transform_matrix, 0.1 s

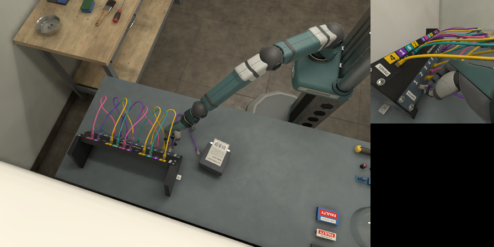R 618 624 915, -7 66 -74, 100 5 -5, 2, tips 15 35 125, 16 58 126, 6 45 63. Base. Camera 381 933 2090, 16 -34 -93, -95 -31 -5
matrix: 0.001 0.998 -0.069 0.618 0.746 0.045 0.664 0.624 0.666 -0.052 -0.744 0.915; gripper: 0.002; thumb: 0.015 0.035 0.125; index: 0.016 0.058 0.126; middle: 0.006 0.045 0.063
base: 0.000 0.000 0.000

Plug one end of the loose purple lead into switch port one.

matrix: 0.002 0.997 -0.071 0.619 0.746 0.046 0.664 0.625 0.666 -0.054 -0.744 0.914; gripper: 0.000; thumb: 0.016 0.042 0.122; index: 0.017 0.050 0.123; middle: 0.006 0.045 0.064
